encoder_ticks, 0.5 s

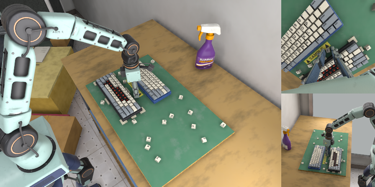R joints -18 30 -15 102 11 49 24, 519 56 1008, 1 1 -100, -43 -90 -1, 25. Torso joints 420. Base. Camera 243 -511 1754, 30 56 -77, 83 -55 -8
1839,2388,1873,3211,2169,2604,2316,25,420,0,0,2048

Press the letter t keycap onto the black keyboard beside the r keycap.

1837,2378,1870,3210,2165,2615,2320,15,420,0,0,2048
